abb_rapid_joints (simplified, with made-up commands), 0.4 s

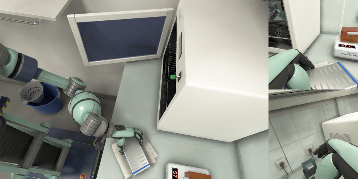R joints 59 69 -20 139 -129 88 -69, 499 -290 382, 66 47 -58, 68 -71 19, 96, tips 15 -12 123, 21 106 124, 4 106 125, -13 107 122. L joints 34 17 -40 111 0 -89 87, 599 72 48, 34 -39 -86, -81 -58 -5, 76, tips 15 -2 126, 20 -93 127, 4 -92 126, -12 -93 121. Torso joints 415. Camera 592 -46 723, -4 52 -85, 99 16 6
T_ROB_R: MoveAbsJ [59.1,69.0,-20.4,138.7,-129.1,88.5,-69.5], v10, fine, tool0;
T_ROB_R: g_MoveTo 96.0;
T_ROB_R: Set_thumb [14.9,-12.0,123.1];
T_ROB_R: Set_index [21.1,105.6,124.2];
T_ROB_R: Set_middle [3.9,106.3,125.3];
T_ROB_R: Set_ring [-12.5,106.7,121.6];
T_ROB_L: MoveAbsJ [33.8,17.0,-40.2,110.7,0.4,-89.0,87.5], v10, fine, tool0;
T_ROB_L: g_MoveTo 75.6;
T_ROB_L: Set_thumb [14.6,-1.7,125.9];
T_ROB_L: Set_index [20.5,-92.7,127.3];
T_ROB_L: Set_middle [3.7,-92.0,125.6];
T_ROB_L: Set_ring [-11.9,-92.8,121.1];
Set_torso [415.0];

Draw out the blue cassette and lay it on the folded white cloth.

T_ROB_R: MoveAbsJ [59.2,69.0,-20.5,138.6,-129.1,88.5,-69.5], v10, fine, tool0;
T_ROB_L: MoveAbsJ [33.5,17.1,-40.2,110.4,0.6,-88.9,87.6], v10, fine, tool0;
T_ROB_L: g_MoveTo 77.8;
T_ROB_L: Set_thumb [14.3,-1.0,125.9];
T_ROB_L: Set_index [20.1,-93.3,127.3];
T_ROB_L: Set_middle [3.7,-92.5,126.1];
T_ROB_L: Set_ring [-11.9,-93.3,121.6];
